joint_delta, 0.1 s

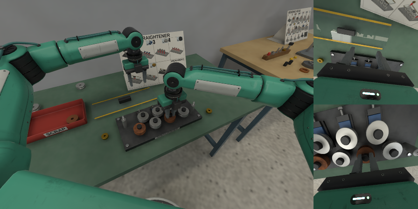R joints 88 16 -90 101 88 -90 49, 516 27 69, 0 0 -100, 59 -81 0, 20. L joints 97 39 -93 90 95 -91 87, 646 214 133, -1 0 -100, 60 -80 0, 62. Torso joints 585. Camera 135 16 527, 68 13 -72, 19 -98 0

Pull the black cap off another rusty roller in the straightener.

R505499505500506495500488 L500500500501500500500500
